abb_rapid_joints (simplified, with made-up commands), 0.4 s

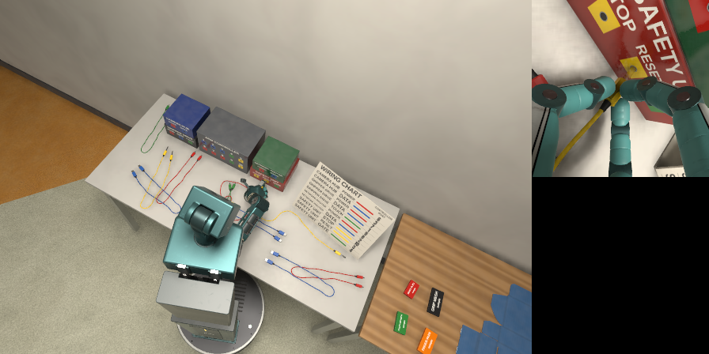R joints 26 2 104 38 -83 40, 533 -129 849, 76 -26 -60, 0 -92 40, 9, tips 0 -14 152, 8 4 150, -13 7 152. Torso joints 680. Base. Camera -265 -141 2449, 47 0 -88, 15 -99 8
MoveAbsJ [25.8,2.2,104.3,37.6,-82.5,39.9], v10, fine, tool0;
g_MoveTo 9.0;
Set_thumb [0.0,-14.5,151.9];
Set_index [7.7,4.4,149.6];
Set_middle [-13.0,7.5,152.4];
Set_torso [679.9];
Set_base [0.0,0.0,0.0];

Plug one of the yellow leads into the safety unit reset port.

MoveAbsJ [25.5,3.8,102.2,37.5,-82.0,39.8], v30, fine, tool0;
g_MoveTo 0.0;
Set_thumb [0.0,-11.2,150.3];
Set_index [7.3,4.8,149.6];
Set_middle [-7.2,4.6,149.6];
